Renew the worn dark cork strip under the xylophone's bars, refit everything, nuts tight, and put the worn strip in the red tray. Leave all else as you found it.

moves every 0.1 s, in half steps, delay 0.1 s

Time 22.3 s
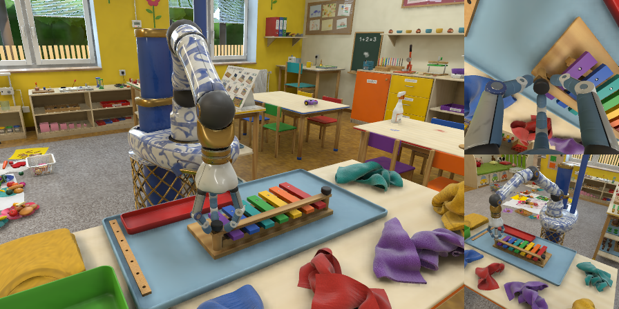C520 R490596404500600500586500551034t500475647i522513647m478512647e467503475

R500502500500614500500
R500502500499614502500
R500502500499612502500
R500502500500612500500
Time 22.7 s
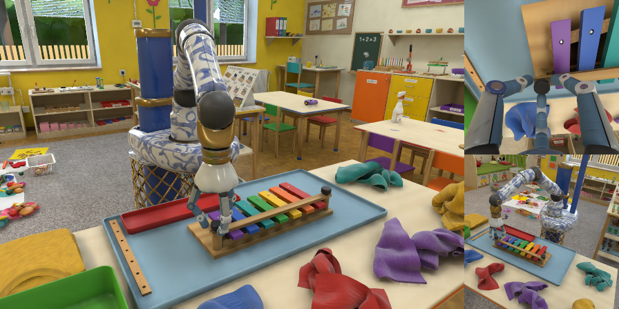C520 R490596404500600500596500470034t500475647i522513647m478513647e472502476

R499502502500614500500
R500502500500614500500
R502502501500612500500
R500502500498612499500
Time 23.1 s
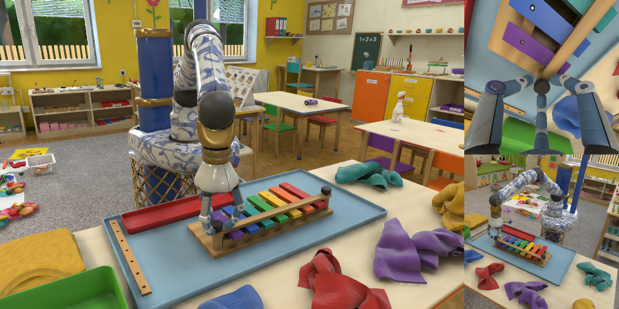C520 R490596404500600500542500409034t500475647i522513647m478513647e478503477

R500500500498614499500
R500500500500612500500
R500502500500612500500
R500504500500612500500
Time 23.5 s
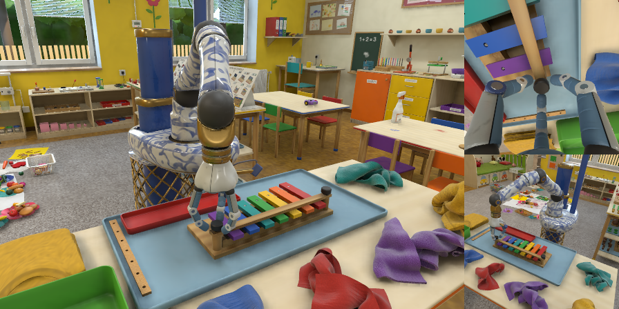C520 R490596404500600500460500409034t500475647i522513647m478513647e483504479

R500502500500612500500
R498502499500614500500
R500502500500614500500
R500502500500612500500
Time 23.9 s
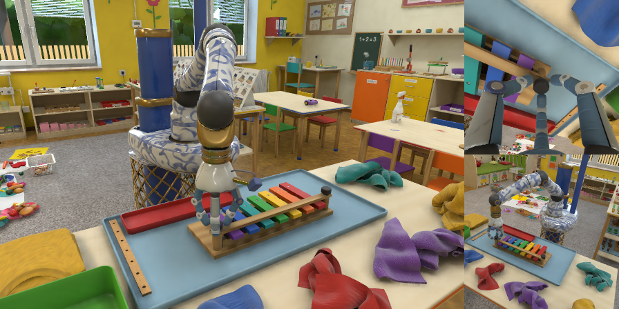C520 R490596404500600501405501469034t500475647i522513647m478513647e488506479

R500502500499612502500e529510508
R498502499497612501500
R500502500498578499500
R500502500500536500500
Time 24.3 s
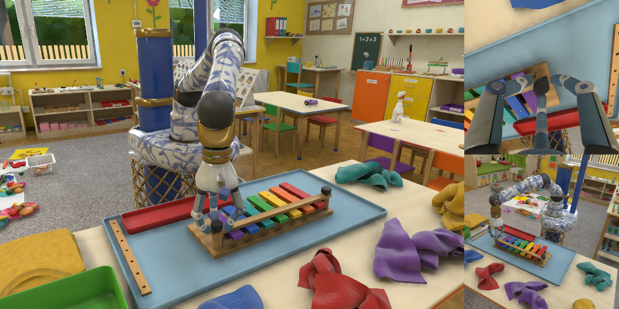C520 R490596404500600500409500541034t500475647i522513647m478513647e493508480

hold
hold
Rt500501500i498499499m501499500
Rt500505500i495497499m505497500
hold
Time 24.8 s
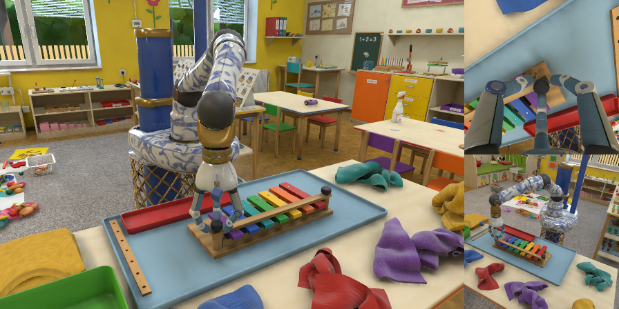C520 R490596404500600500411500545031t500477647i520512647m479512647e493508480

Rt500505500i496497500m505498500
Rt500501500i499499500m502499499
Rt500504498i496497498m506497497
R500502500500498500500i495497497m506496497
R500502500500468500500t500506498i494497497m507496497
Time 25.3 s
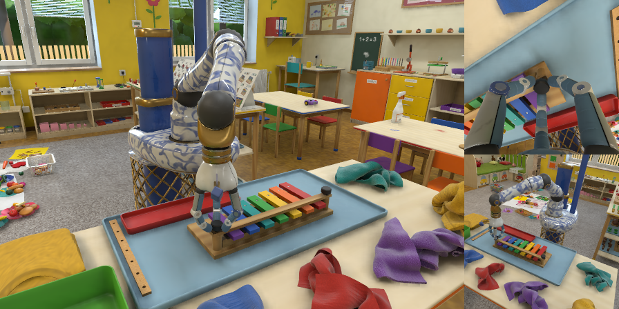C520 R490596404500600500410500544025t500480647i517510646m482510647e493508480

R500502500500424500500t500505499i495497499m506496498
R500502500500398500500i496497499
R500502500500392500500t500505498i495496498m507497497
R500502500502392501500m508496497
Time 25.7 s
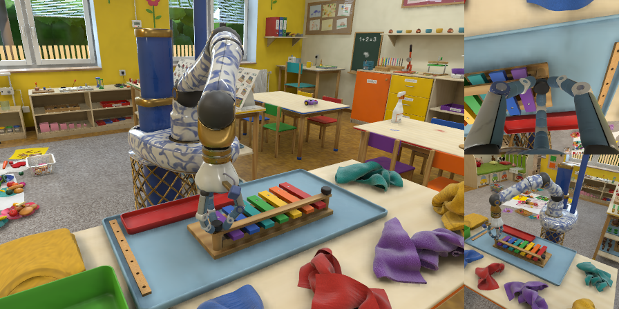C520 R490596404500600500401500490024t500480647i516510647m482510647e489506480

R500502500502390501500t500506497i494495497m509496496
R500502500500392500500
R500502500501390498500
R500502500500392500500m508497497
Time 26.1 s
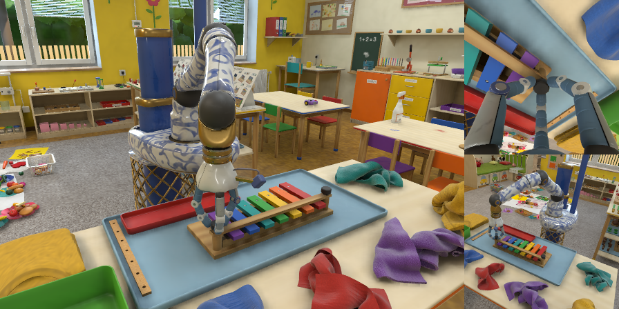C520 R490596404500600500439500421024t500480646i516510646m482510647e484504479

R500502500500392500500
R499502502502392501500
R499502502502390501500
R499502502500392500500
